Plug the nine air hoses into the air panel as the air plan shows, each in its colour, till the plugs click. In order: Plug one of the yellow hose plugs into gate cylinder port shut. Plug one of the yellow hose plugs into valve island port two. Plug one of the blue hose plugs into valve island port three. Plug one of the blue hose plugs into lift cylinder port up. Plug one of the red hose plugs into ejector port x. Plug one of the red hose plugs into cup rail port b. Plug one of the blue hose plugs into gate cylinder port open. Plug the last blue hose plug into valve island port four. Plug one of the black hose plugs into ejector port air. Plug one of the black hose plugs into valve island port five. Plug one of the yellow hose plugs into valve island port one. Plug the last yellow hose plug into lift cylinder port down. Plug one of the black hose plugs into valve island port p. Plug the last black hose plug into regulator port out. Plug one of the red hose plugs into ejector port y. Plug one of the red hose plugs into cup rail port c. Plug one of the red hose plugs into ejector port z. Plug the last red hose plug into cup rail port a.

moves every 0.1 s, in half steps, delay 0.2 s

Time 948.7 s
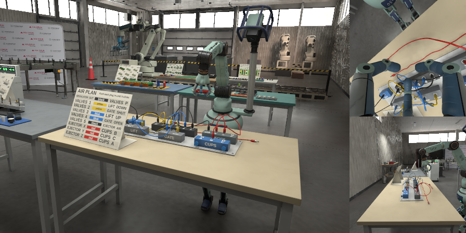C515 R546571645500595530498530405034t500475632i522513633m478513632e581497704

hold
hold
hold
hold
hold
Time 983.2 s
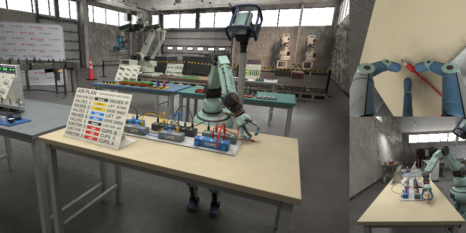C515 R621622594553582477426558534033t500475633i522512633m479512633e579511671

R506508499t500503500i497498500m503498500
R506508499t500506497i492496495m509495495
R506508499t500501501i500501501m499500501
R506508499t500503498i494497497m506497497
R506508499t500498502i503502503m496502503
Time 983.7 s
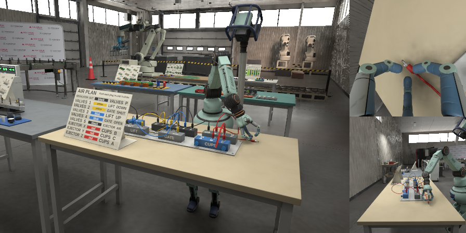C515 R623624594553582477426557534020t500480631i515509630m485508630e580512670

R506508499497500500500m497502502
R506510499
R504510501t500499500i502501501
R502510501
R500510500
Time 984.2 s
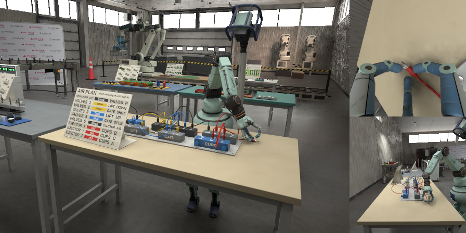C515 R624627594552582476426558533026t500479633i518511633m482510632e580513669

R500510500
R500510500
R500510500
R500500500
hold
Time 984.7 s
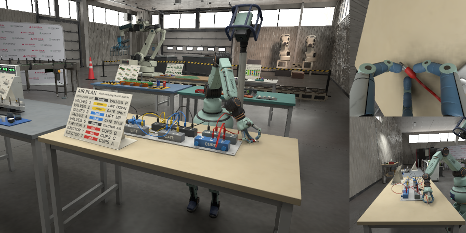C515 R624629594552582476425558533026t500478632i518510632m482509632e581514668

hold
R500500500
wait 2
Rt500506500i496498500m504498500
R498500499
R497500498i496497500m504498500
R497500498t500504500i496497500m504498500
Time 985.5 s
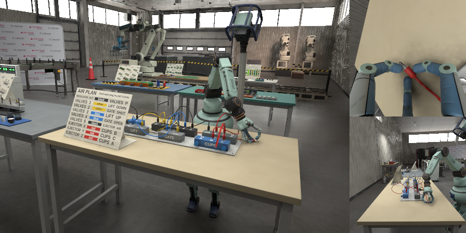C515 R624628594552582476425558533020t500483633i516509633m484509633e580514668

R497500498t500504500i496497500m504498500
Ri495498500m504498500
Rt500499500i499500499m501500499
Rt500501498i496499497m504498497
R500502500t500503497i494497495m506497495
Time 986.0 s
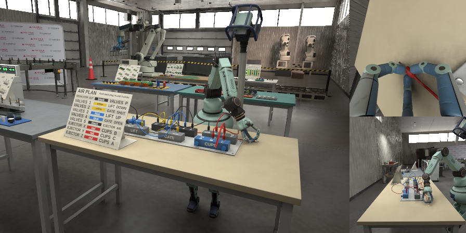C515 R623628593552582476426558533013t500486633i513507634m486507634e580514668

R500502500t500504497i492496495m507496495
Rt500503499i493497496m507497496
Rt500501500i494498496m506498496
hold
Rt500500501
hold
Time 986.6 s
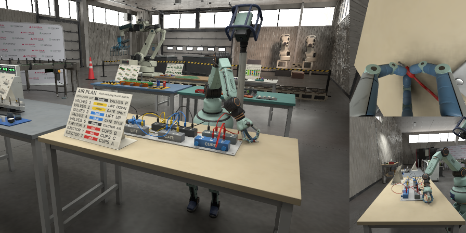C515 R623628593552582476426558533011t500489630i513506633m486506633e580514668

hold
R506490505
R513478512
R533478526502498501500i493499496m507499496
R552482540502494501500
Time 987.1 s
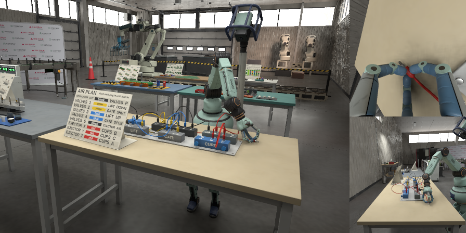C515 R624627594552582476426558533011t500488631i513506633m486506632e581513669

R569490555500488500500
R579496562500484500500
R585498567500480500500
R585498567501478498500
R582498567501478498500
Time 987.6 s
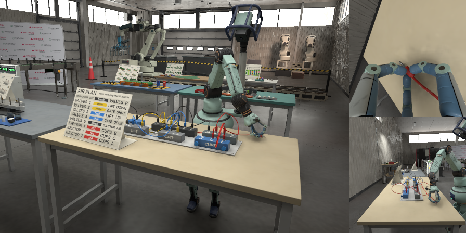C515 R641624608554582481422557526011t500488631i513506633m486506632e588508675

R582498567500476500500i492499495m508499496
R584498568502476501500
R585498567503478500500i493499496m507499496
R583498565501482498500t500499501
R580498563501486498500
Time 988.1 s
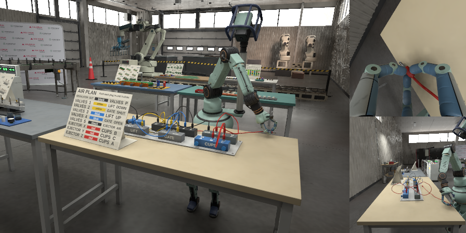C515 R664623627556582493418557509011t500488631i513506633m486506633e598506679

R567498554500492500500
R553494543
R523472516
R497446493501500498500
R482424480
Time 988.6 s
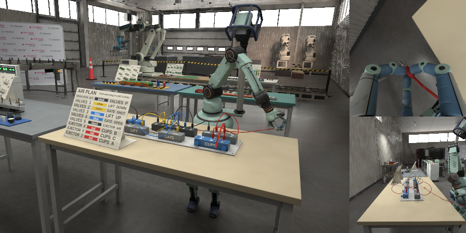C515 R682622641556583498417556502012t500488631i513506633m486506633e605505683

R478408476
R474398474i492499495m508499495
R474396471500498503500t500501500m509499495
R472396470502488511500t500502499i491499494
R467402467499480522500i490498494m510498494
